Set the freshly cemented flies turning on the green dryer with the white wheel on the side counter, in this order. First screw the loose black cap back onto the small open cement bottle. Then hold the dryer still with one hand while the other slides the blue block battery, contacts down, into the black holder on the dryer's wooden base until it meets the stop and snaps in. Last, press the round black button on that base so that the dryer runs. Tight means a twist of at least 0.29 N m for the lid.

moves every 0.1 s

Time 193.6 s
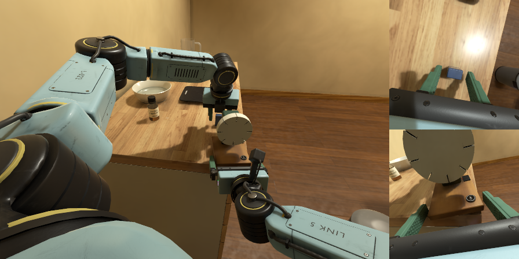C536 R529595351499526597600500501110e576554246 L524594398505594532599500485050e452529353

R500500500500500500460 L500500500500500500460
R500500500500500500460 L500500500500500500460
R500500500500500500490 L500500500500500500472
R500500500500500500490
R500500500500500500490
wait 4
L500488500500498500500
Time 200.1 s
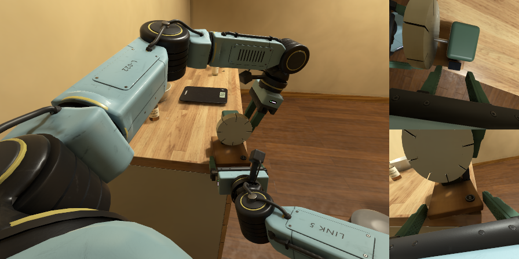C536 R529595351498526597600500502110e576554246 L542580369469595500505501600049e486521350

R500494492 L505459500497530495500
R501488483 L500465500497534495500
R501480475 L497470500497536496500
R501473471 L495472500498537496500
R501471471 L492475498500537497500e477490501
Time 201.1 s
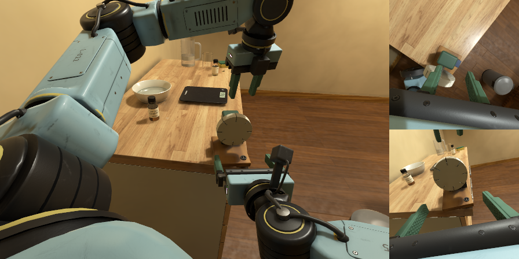C536 R530576332498526597600500502110e590540238 L532555367496597522598499521049e461515352

L485513498502519501500
L494519501501509501500
L499514502
L500505501
hold
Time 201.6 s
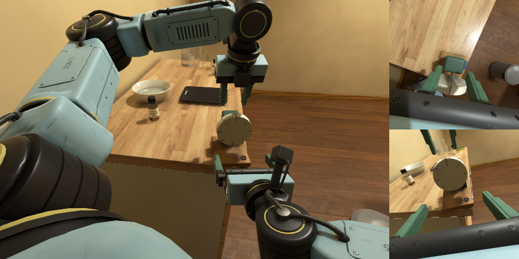C536 R530576332498526597600500502110e590540238 L528561367500597525600500502049e454519352

hold
L500500500500500500528
hold
hold
hold
hold
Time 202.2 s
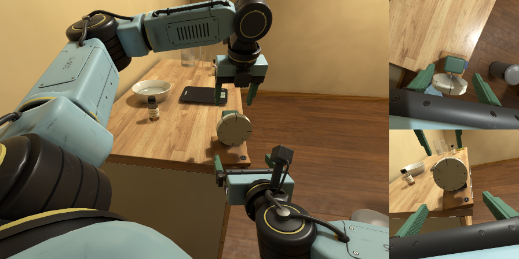C536 R529576332498526597600500502110e590540238 L528561367500597525600500502077e454519352

hold
L500502500
L501511501
L501521502
L500528503
L500531504
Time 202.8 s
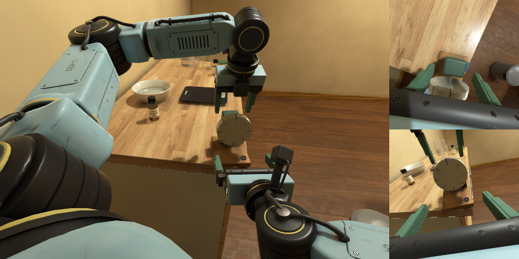C536 R529576332498526597600500502110e590540238 L528567367500597525600500503077e454522353

L500528504e498506501
L500521504
L500510502
L500504500
hold
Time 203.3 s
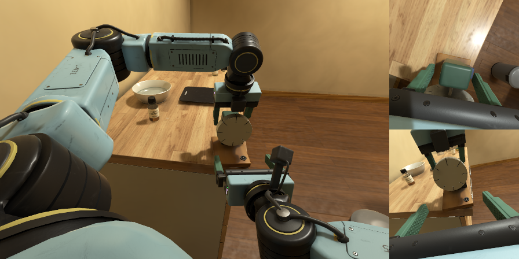C536 R530577332498526597600500502110e590540238 L528578369500597525600500503077e454525353

hold
L500499500499500500460
L500499500499500500460
L500500500500500500460
L500500500500500500460
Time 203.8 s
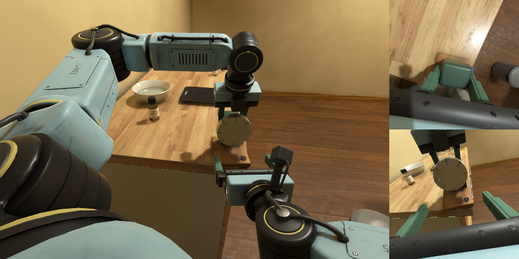C536 R529577332498526597600500502110e590540238 L528578369500597524600500503050e454525353

L500500500500500500460
L500500500500500500490
L500500500500500500490
L500500500500500500490
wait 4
L497490504500497500500
L492481510500494500500
L483481520499487499500
L474488529498480499500
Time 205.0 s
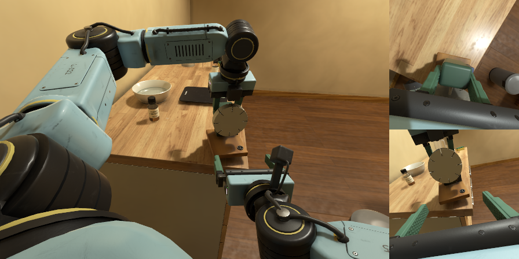C536 R529577332498526597600500502110e589540238 L525573373497597523599500513050e452524353

L470494536498476499500
L469497537499476499500
L468498537499475499500
L468497537499475500500e494500498
L468498537500475500500e498498499
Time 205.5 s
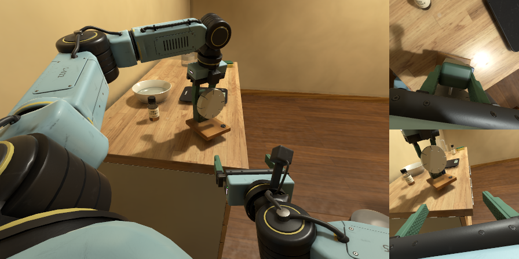C536 R530577332498526597600500502110e590540238 L508572393489598517583500555050e447526352

L469497537501475500500e501498500
L469497536501476501500e505499501
L470498534501477501500e509498502
L475503529501481501500
L482508522502486501500
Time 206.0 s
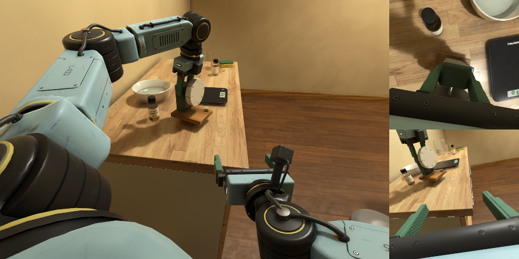C536 R529576332498526597600500502110e590540238 L490573413480597511550500586050e450525352

L491513513501492501500
L497514505
L501509500500499500500
hold
hold
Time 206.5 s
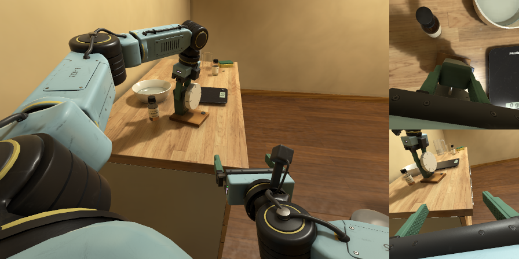C536 R529576332498526597600500502110e590540238 L489578415479597511545500589050e451527353

hold
L500500500
hold
L500501500
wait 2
L500499500
hold
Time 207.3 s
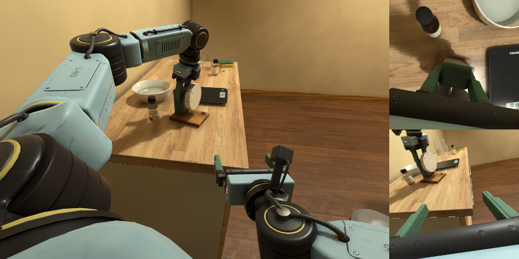C536 R529576332498526597600500502110e590540238 L489578415478597511545500589050e452527353

hold
L500499500500500500500
L500498500
hold
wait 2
L501500499500500500526
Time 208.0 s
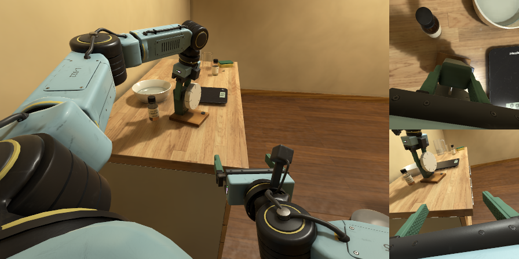C536 R529576332498526597600500502110e590540238 L489578415478597511545500589051e452527353

hold
hold
hold
hold
hold
L500497500
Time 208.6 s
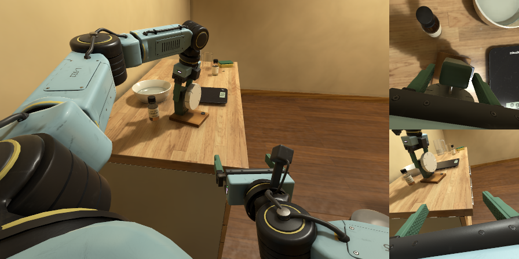C536 R529576332498526597600500502110e590540238 L489578415478597511545500589076e452527353

L501487499
L503474498
L504459498501499500500
L506449498501498501500
L513447497500495502500
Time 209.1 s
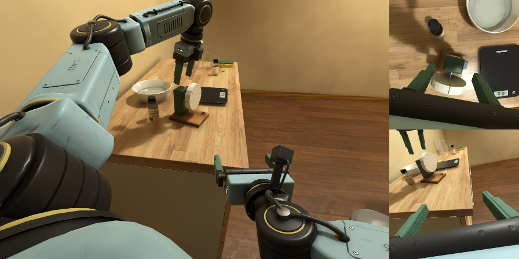C536 R530576332498526597600500502110e590540238 L492559414478597511543500590076e455522353

L524455497500493503500
L539480498501492503500
L546508498502492503500
L535536499501492503500e533509499
L519552500501492503500
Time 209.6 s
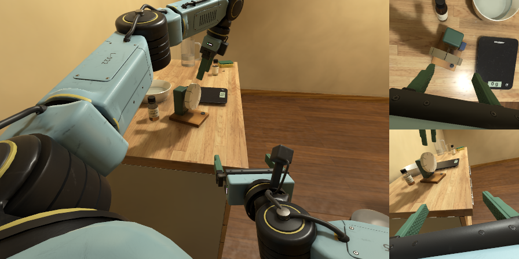C536 R529576332498526597600500502110e589540238 L509560413471595508530501596076e477517352

L506556501501493503500
L502552500501494502500
L501540500501496501500
L500527500501498500500
L499512500500499500500
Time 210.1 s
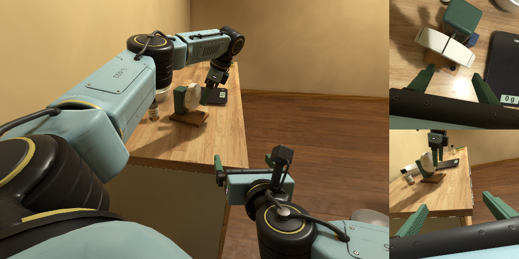C536 R530576332498526597600500502110e590540238 L510581413467594507521500598076e478528353

L499504500
L500500500500500500500
hold
L500501500500500500460
L499506500500500500460
L498511501500500500460
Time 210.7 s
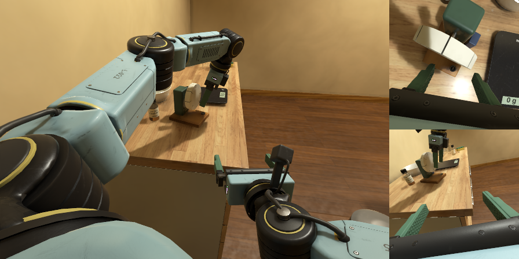C536 R530576332498526597600500502110e590540238 L510582413467594507521500598076e478529353

L497513501
L497514501
L498514501500500500460
L498514501500499500460
L498514501500499500460
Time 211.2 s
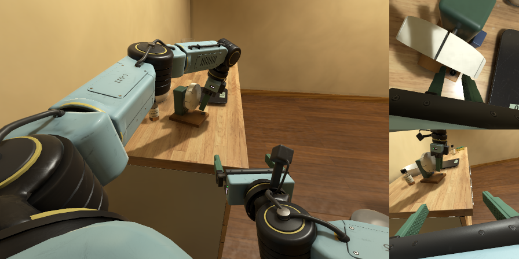C536 R529576332498526597600500502110e590540238 L509590413467594507521500598026e477532354

L498512500
L498507500
hold
hold
hold
L500501500
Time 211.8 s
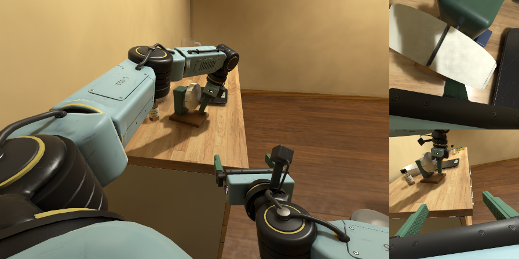C536 R529576332498526597600500502110e590540238 L508593414467594507520500598000e477534354

L501502500
L501504500
L501505500
L500505500
L500504500
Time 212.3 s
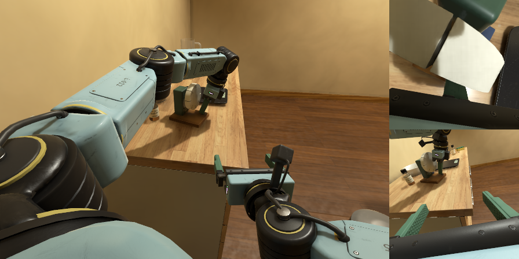C536 R530576332498526597600500502110e590540238 L508595414467594507520500598000e477535354

L500504500
L500500500
hold
hold
L500501500
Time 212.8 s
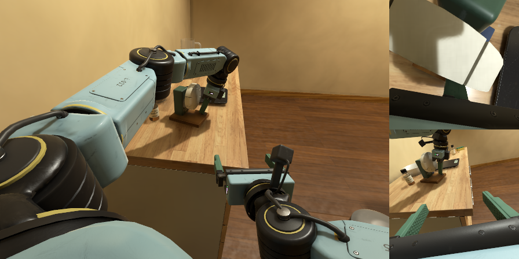C536 R529576332498526597600500502110e590540238 L508595414467594507520500598000e477535354

hold
hold
hold
hold
hold
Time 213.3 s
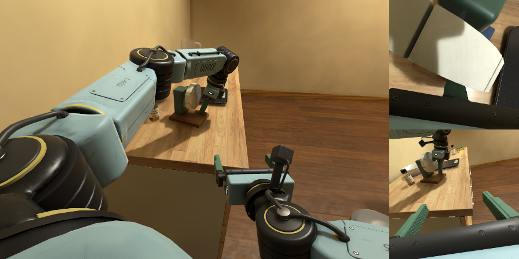C536 R529576332498526597600500502110e590540238 L508595414467594507520500598000e478535354

L502489499500500500540
L505477498
L511465496
L517458493
L520457492
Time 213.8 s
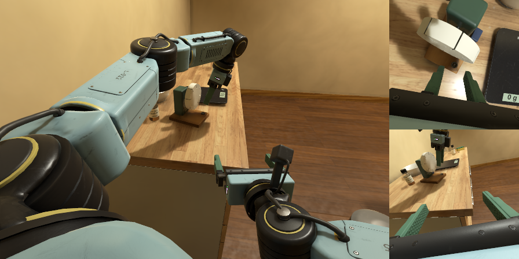C536 R529576332498526597600500502110e590540238 L514579411467594507520500598040e480529353

L521461492
L516470493
L512479495
L506490498
L502497499
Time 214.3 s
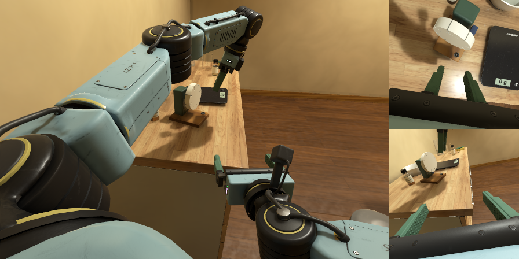C536 R529576332498526597600500502110e590540238 L521568409467594507520500598040e488523351

hold
hold
hold
hold
hold
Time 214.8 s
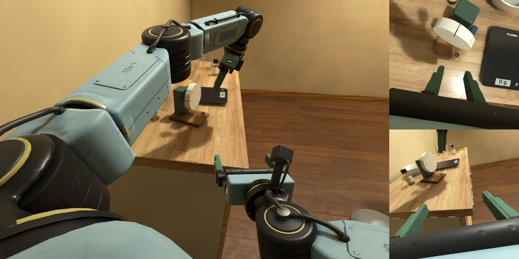C536 R529576332498526597600500502110e590540238 L520568409467594507520500598040e488523351

hold
hold
hold
hold
hold
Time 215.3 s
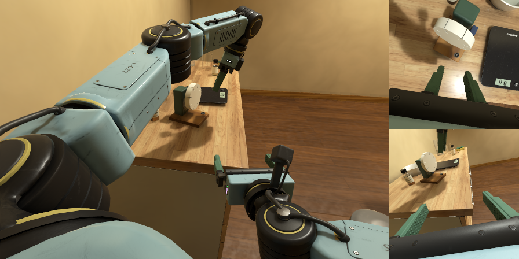C536 R530576332498526597600500502110e590540238 L520568409467594507520500598040e488523351

hold
hold
hold
hold
hold
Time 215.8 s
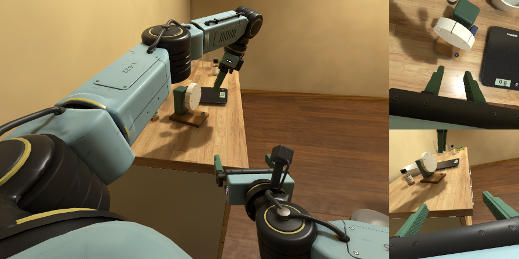C536 R530576332498526597600500502110e590540238 L520568409467594507520500598040e488523351

hold
hold
hold
hold
hold
